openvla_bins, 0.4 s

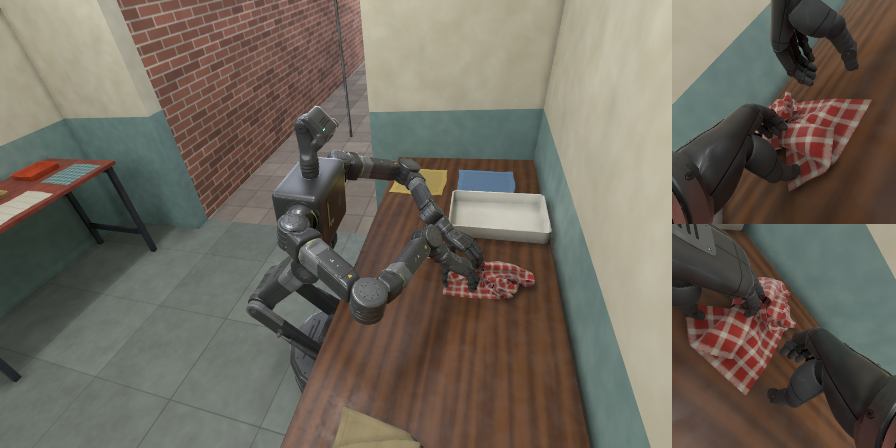R 408 201 1214, 12 85 51, 98 -3 -19, 59, tips 15 10 124, 21 84 126, 4 84 125, -12 85 122, -27 86 109. L 473 147 1323, 39 85 34, -51 -11 85, 59, tips 14 -10 125, 21 -84 125, 4 -84 125, -13 -85 121, -28 -87 109. Base. Camera 986, -13 -80 -58

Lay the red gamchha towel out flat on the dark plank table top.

128 128 128 128 128 128 157 128 128 128 128 128 128 128 128 128 128 128 128 128 128 128 129 132 129 128 128 128 157 128 128 128 128 128 128 128 128 128 128 128 128 128 128 128 128 128 128
